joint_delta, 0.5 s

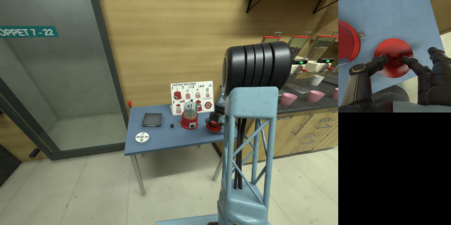R joints 2 24 -21 113 18 21 73, 720 -234 68, 38 -17 -91, -31 -95 4, 33, tips 0 -29 175, 30 94 176, 0 27 178, -30 95 176. Torso joints 315. Base. Head -6 35. Camera 28 195 703, 81 -8 -58, -10 -100 0

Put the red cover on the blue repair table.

R509524514512514461493486t500506499i500501500m500490497r500500500 B500500500
